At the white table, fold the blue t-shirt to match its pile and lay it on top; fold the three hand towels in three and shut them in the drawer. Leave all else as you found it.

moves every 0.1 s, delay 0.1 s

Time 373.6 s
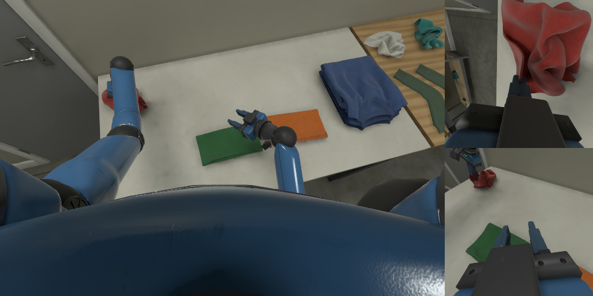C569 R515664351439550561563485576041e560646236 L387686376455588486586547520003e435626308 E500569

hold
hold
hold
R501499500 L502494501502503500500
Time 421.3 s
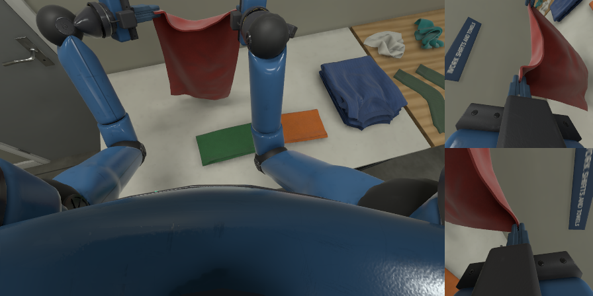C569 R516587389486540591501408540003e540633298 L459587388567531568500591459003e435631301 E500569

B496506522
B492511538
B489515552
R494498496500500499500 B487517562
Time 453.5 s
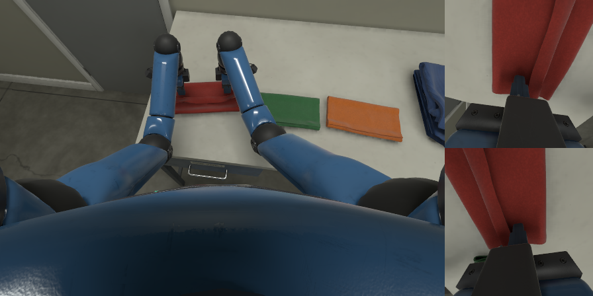C569 R509668383500600502495498600000e537625308 L462668380500600502505502400000e455632302 E500569

R501500490 L501500490
R501500489 L500500489
R501500489 L499500489
R502500489 L498500490
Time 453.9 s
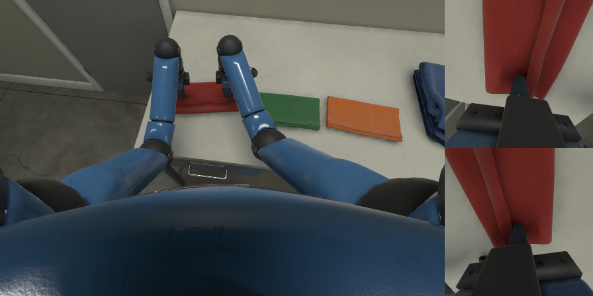C569 R509668379500600502496498600000e537628304 L462668376500600502505502400000e454634299 E500569

R503500489501500500500 L498500490501500500500
R503499490502500500500 L498499490502500500500
R503500490502500500500 L498499490502500500500
R504499491502500500500 L497499490502500500500
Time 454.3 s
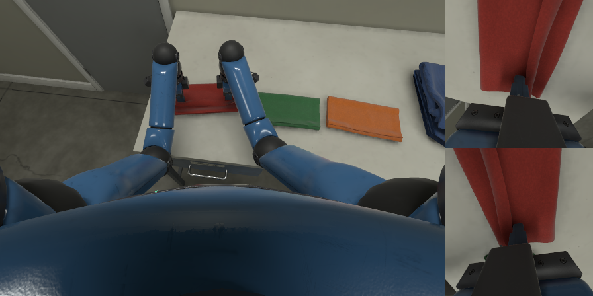C569 R510668374500600504496496600000e539632300 L461668372500600504505504400000e454637294 E500569

R505499491502500500500 L496499490502500500500
R505499492502500500500 L496499491502501500500
R506499492502500500500 L495499491502501500500
R506498491502500500500 L495498491502500500500
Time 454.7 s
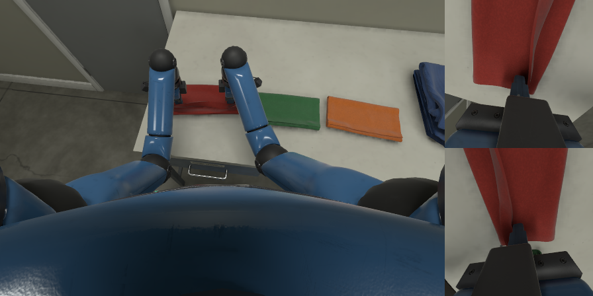C569 R512668370499600507496493600000e541635295 L459668368500600507504507400000e453639289 E500569

R506497491502500500500 L495497491502499500500
R505497492503500500500 L496497491503500500500
R505497492503500500500 L496497492503500500500
R504497492503500500500 L496497493503500500500
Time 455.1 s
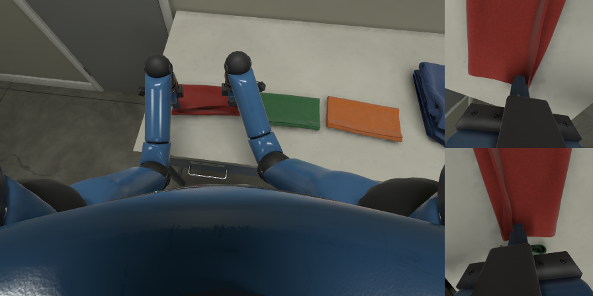C569 R515667367499599512496488599000e543638290 L457667364500599511505511401000e452641284 E500569

R503497494503500500500 L497497493503500501500
R502498496 L498498495
R502498497501500500500 L499498497501500500500
hold
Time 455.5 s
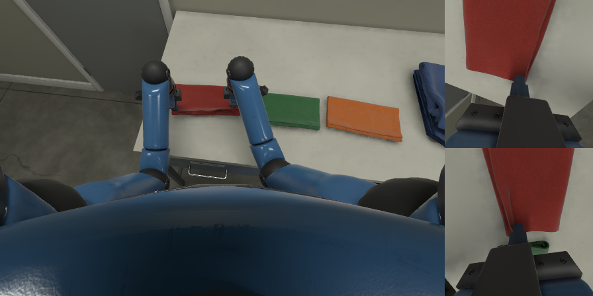C569 R516666364499599515496485599000e544639287 L456666362499599515505515401000e452642281 E500569

hold
hold
R500498499501500499500 L500498499502500500500
R501495498502499499500 L500497498504500500500
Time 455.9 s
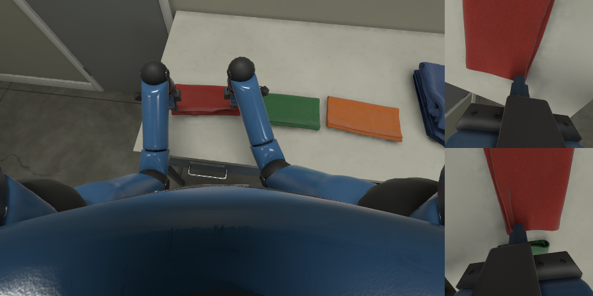C569 R516665364500599516496484599000e544639287 L456665361500599516505516401000e452643280 E500569

R502494496 L500496497505500500500
R503495494501500500500 L501495495505500501500
R504498492 L501495494504500501500
R503499490 L501496493503500500500
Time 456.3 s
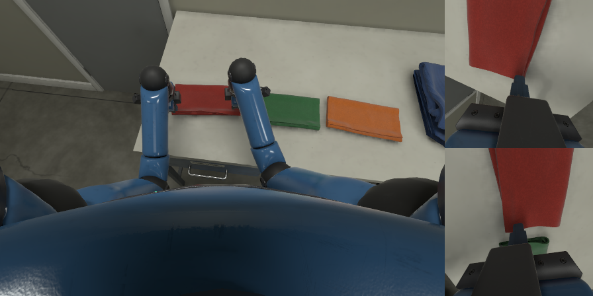C569 R518663362500598518495482598000e545640285 L456664359499597523505523403000e452644275 E500569

R502500490 L500497492503500500500
R501500490501500500500 L500497492503500500500
R501501490502500501500 L500496493503500500500
R500501491503500501500 L501496493503500500500
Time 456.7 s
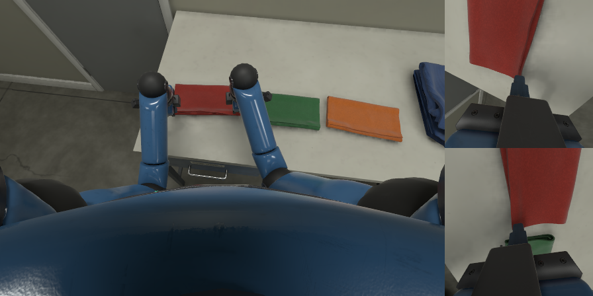C569 R518664357499598519495481598000e546642280 L456662356499596528505528404000e451645270 E500569

R500499492503500500500 L501497493503500500500
R501497493503500500500 L500497494503500500500
R500495494503500500500 L500497495
R500494495502500500500 L500497495501500500500
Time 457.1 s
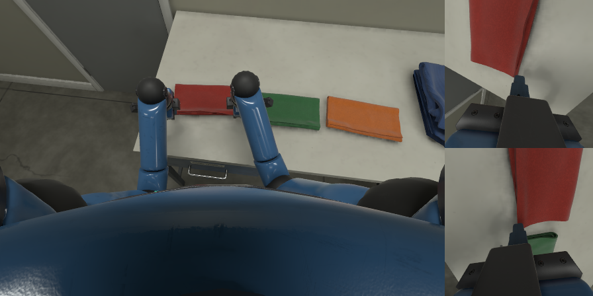C569 R518663354499597524495476597000e547643276 L456661353499595532505532405000e451646267 E500569

R500494497502500500500 L500498496501500500500
R500495499 L500499498501500500500
L500499499
R500499500
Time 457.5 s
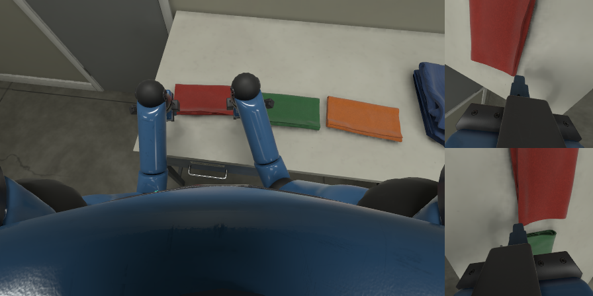C569 R518661353499597526495474597000e547644275 L456660352499594533505533406000e451646265 E500569

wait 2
B497500499
B489500497
B477499494
R500498496501500500500 B466499491
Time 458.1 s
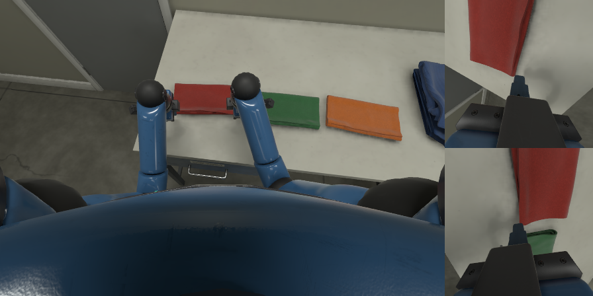C569 R518661352499597525495475597000e548643272 L456661351499595532505532405000e451646262 E500569

B456499489
B447499486
B441499484
B438500483
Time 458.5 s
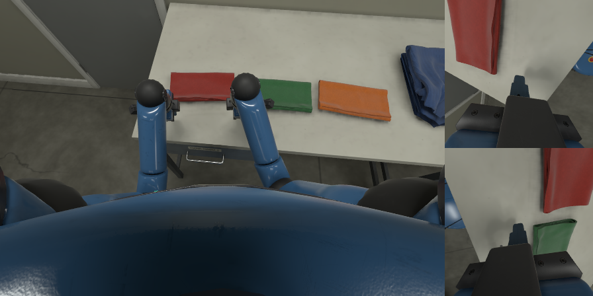C569 R518661353499597526495474596000e548644271 L456660352499595533505533406000e451646262 E500569

B436500483
B437499483
B440499484
B445499486
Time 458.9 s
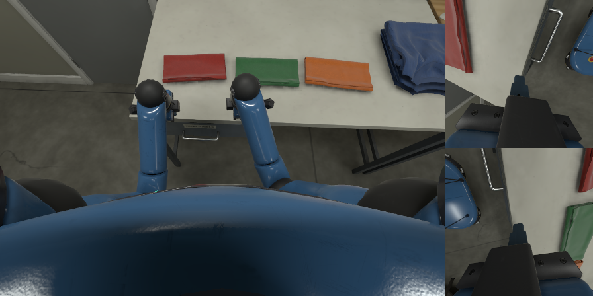C569 R518661353499597526495474596000e548644272 L456660352499594533505533406000e451646263 E500569

B453499488
R500501502 B463499490
B473500492
B484500495
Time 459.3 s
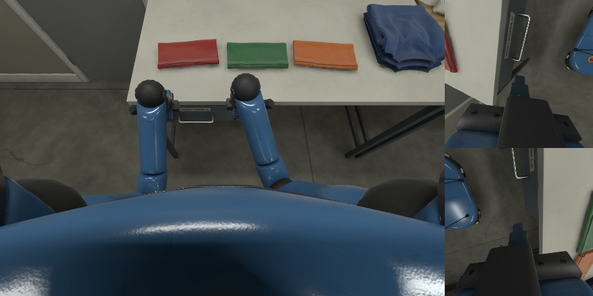C569 R518660354499596527495473596000e548644275 L456660353499594533505533406000e451646265 E500569

hold
hold
hold
hold
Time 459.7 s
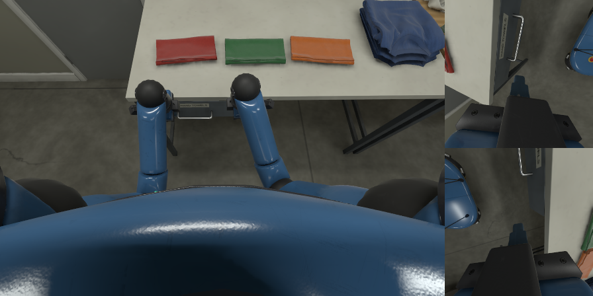C569 R518661353499597526495474596000e548644274 L456660352499595533505533406000e451646265 E500569

hold
hold
hold
hold
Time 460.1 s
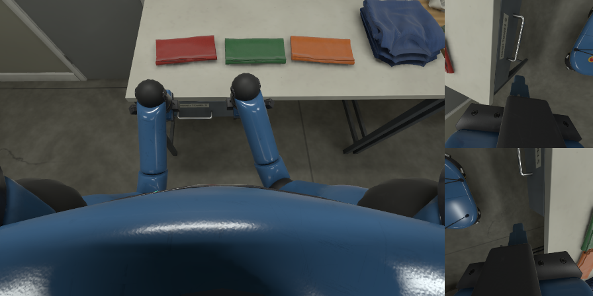C569 R518661353499597526495474596000e548644275 L456660352499594533505533406000e451646265 E500569

L503505500503500500514
L506511500507501500510
L509517499510502500500
L511521499512502501517
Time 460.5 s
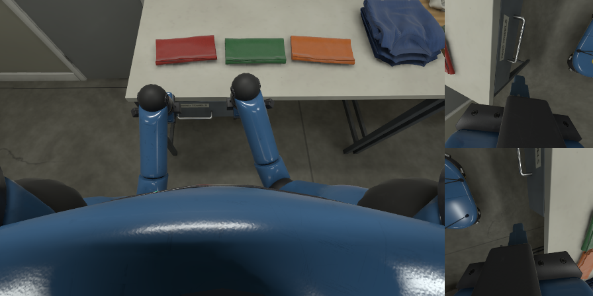C569 R518661353499597526495474596000e548644274 L458664352499592539504539408003e451647257 E500569

L511523500513502501500
L511523502513501500514
L511523502512501500500
L510522502510501500515
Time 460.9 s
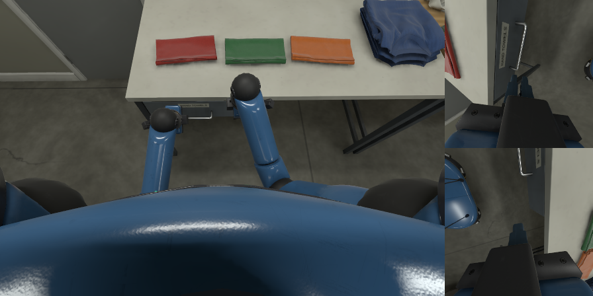C569 R518661353499597526495474596000e548644275 L463674353499583555501555417017e448647244 E500569

L509522503509501500500
L508522505509501500500
L508521508509501500500
L507521511508501500503
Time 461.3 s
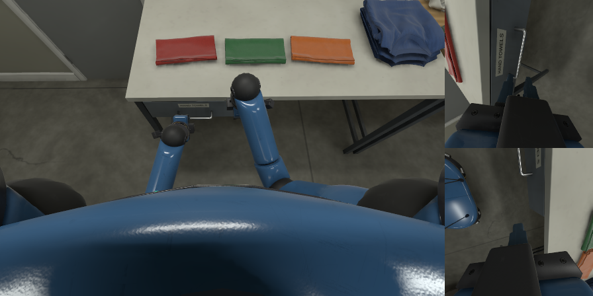C569 R518661353499597526495474596000e548644275 L467684355500575566500566425025e446646239 E500569

L507521515507500500500
L507520517507500500500
L506518516506500499500
L504516515504500499500
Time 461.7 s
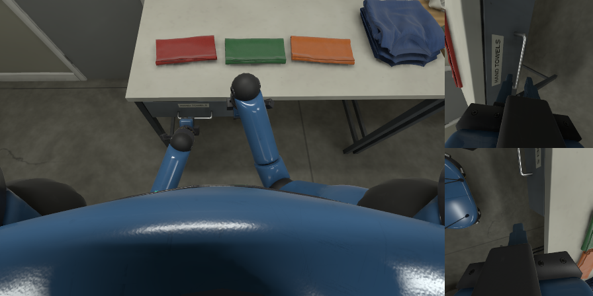C569 R518661353499597526495474596000e548644275 L470693361500567574500574433028e447647242 E500569

L503512512503500500500
L502507509502500500503
L501503504
hold
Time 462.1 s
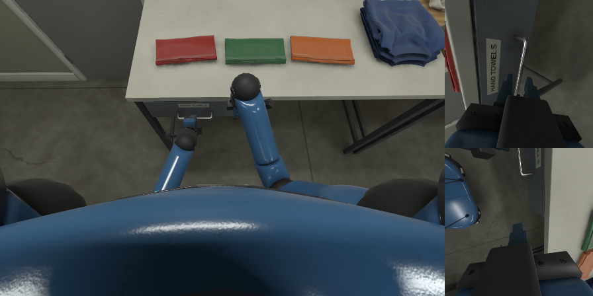C569 R518661353499597526495474596000e548644275 L471698366500564576500576436028e448647246 E500569

hold
hold
hold
L500501501498499500500
L500502503496499500497
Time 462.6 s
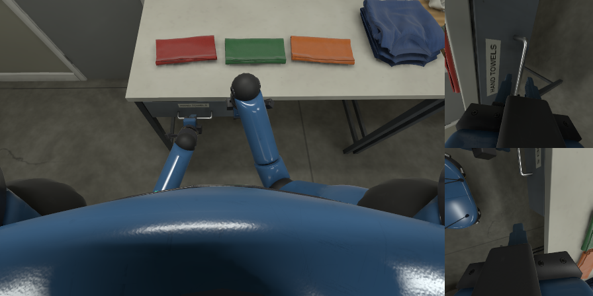C569 R518661353499597526495474596000e548644275 L471698366500565576500576435031e448647246 E500569

L500503505494500500500
L499505506493500501500
L499506507493500500500
L500507507493500500500
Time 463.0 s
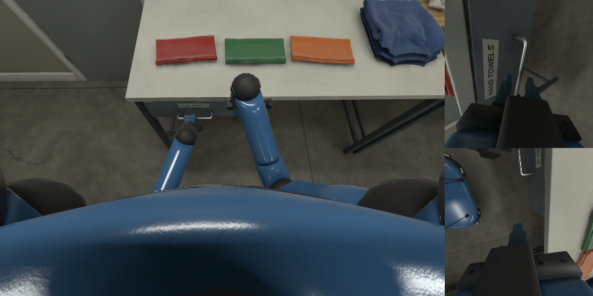C569 R518661353499597526495474596000e548644275 L471699369499571570500570429028e450647252 E500569

L500508508493500500500
L500508508494500500500
L500508507496500500500
L500508506496500500500
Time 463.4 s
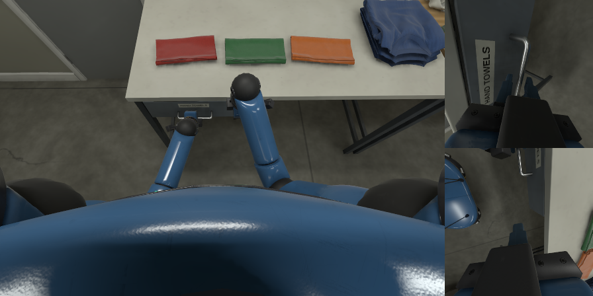C569 R518661353499597526495474596000e548644275 L471703372500578563500563422028e452647259 E500569

L500507504
L500504503499500500500
L500502502499500500500
hold
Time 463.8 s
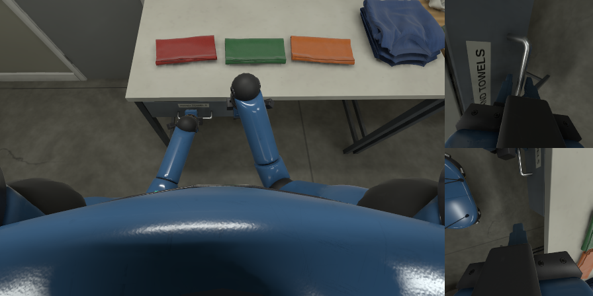C569 R518661353499597526495474596000e548644275 L471706374499580560500560420028e452646262 E500569

hold
L500500499500500500490
hold
L500499500
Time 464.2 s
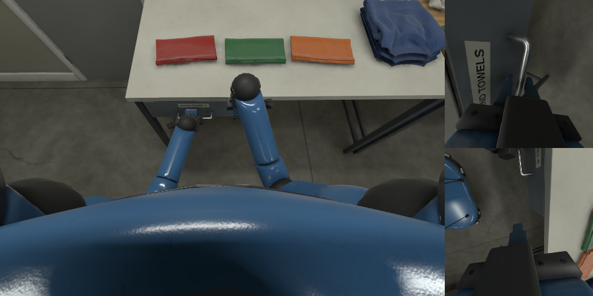C569 R518661353499597526495474596000e548644275 L471706374499580560500560420028e452646262 E500569

hold
hold
hold
L500500500500500500482
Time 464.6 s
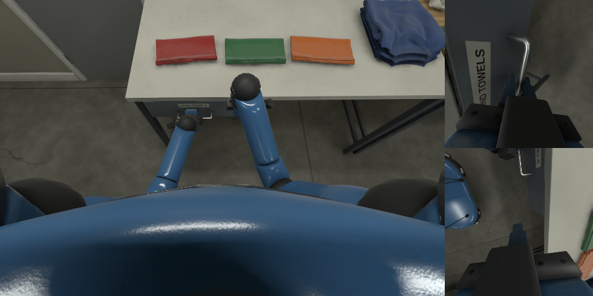C569 R518661353499597526495474596000e548644275 L471706374499580560500560420018e452646262 E500569

hold
hold
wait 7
L501499499
L501499497
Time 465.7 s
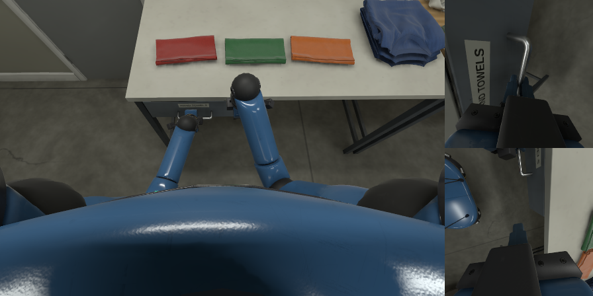C569 R518661353499597526495474596000e548644275 L471706374499580560501560420012e452647262 E500569

L501499492
L501499485
L501499479
L501499476
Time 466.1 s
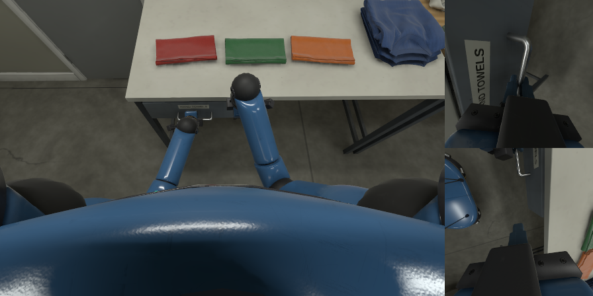C569 R518661353499597526495474596000e548644274 L471706370499580560501560420012e451647256 E500569

L501499473
L501499471
L501499469
L501499468
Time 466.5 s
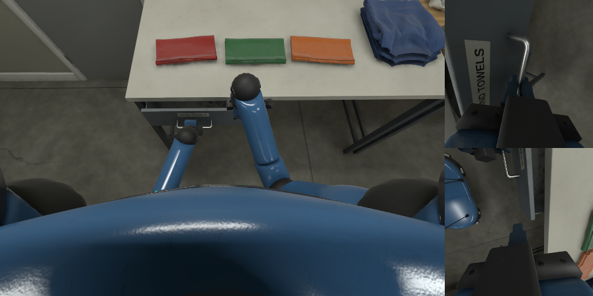C569 R518661353499597526495474596000e548644274 L471706358499580560501560420012e448647245 E500569

L501499467
L501499468
L501499468
L501499468
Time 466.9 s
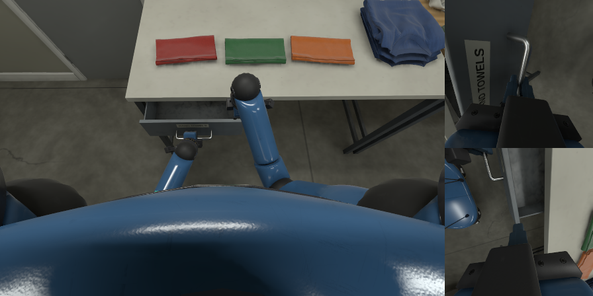C569 R518661353499597526495474596000e548644275 L471706344499580560501560420012e443645234 E500569

L501499468
L501499470
L501499474
L501499478
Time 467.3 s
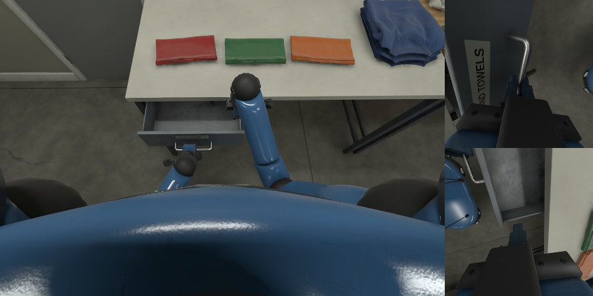C569 R518661353499597526495474596000e548644275 L471706331499580560501560420012e436642225 E500569

L501499483
L501499487
L501499492
hold
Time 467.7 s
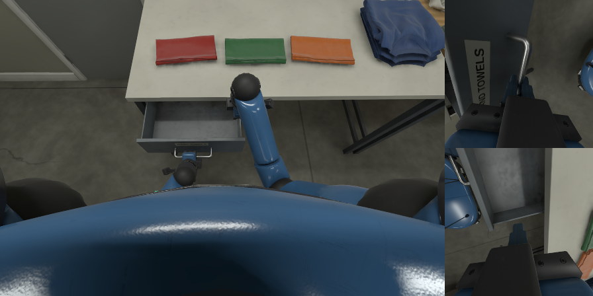C569 R518661353499597526495474596000e548644275 L471706325499580560501560420012e432640222 E500569

L500499498
hold
hold
L501499497
L501499495
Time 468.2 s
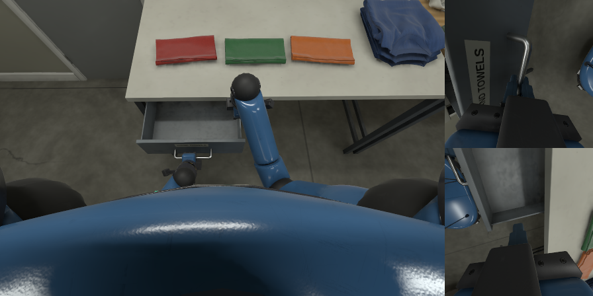C569 R518661353499597526495474596000e548644275 L471706324499580560501560420012e432640222 E500569

L501499493
L500499493
L500499493
L500499493
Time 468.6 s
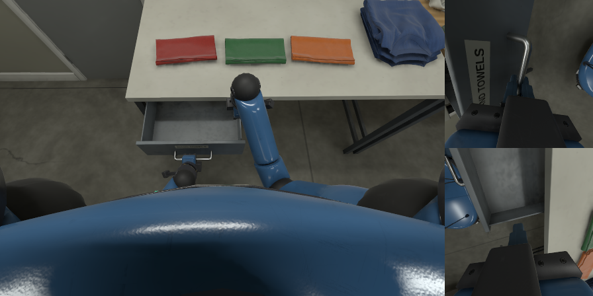C569 R518661353499597526495474596000e548644275 L471706322499580560501560420012e430639221 E500569

L501499492
L501499493
L500499493
L500499493
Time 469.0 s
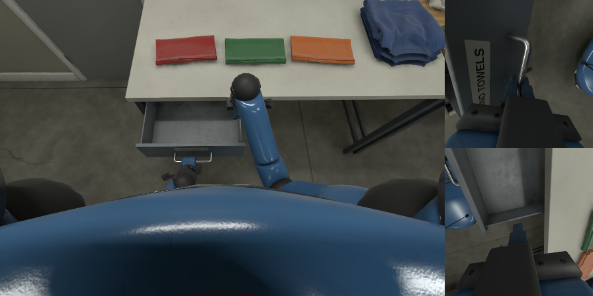C569 R518661353499597526495474596000e548644275 L472706320499580560501560420012e428639220 E500569

L500499492
L500499493
L500499493
L500499493500501500500
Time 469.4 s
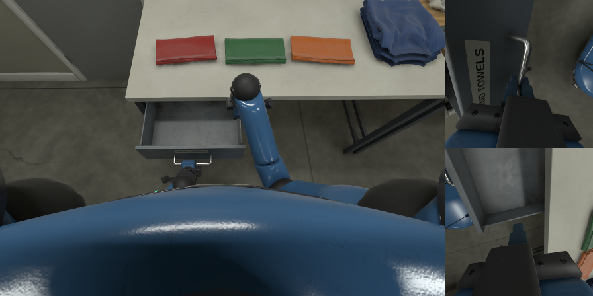C569 R518661353499597526495474596000e548644275 L471706317499580560501560420012e426638220 E500569

L500499492
L500499492
L500499493
L500499493
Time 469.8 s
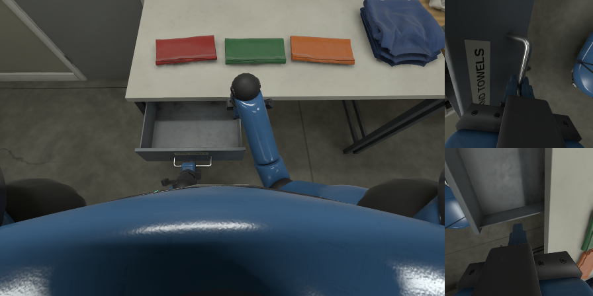C569 R518661353499597526495474596000e548644275 L471706314499580560502560420012e423637219 E500569

L500499493500500501500
L500499493
L500499493
L500499493
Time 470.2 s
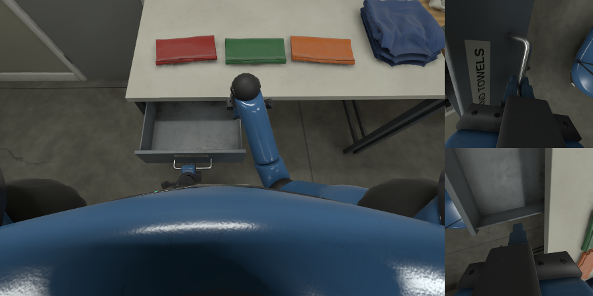C569 R518661353499597526495474596000e548644275 L472706312499580560502560420012e421636220 E500569

L500499493
L500499493
L500499493
L500499493
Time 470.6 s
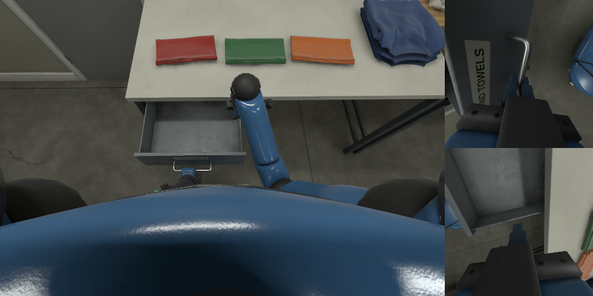C569 R518661353499597526495474596000e548644275 L472706309498580560502560420012e418635221 E500569

L500499493
L500499493
L500499493
L500499493
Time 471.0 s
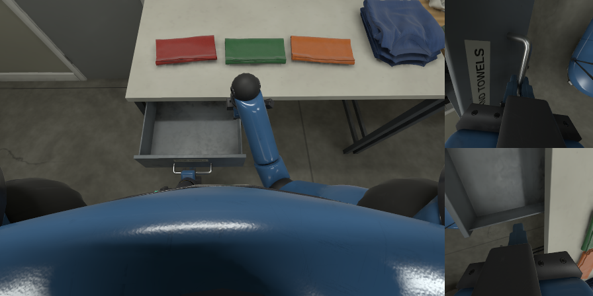C569 R518661353499597526495474596000e548644275 L471706307498580560502560420012e415634222 E500569

L500499493
L500499493
L500499493
L500499493
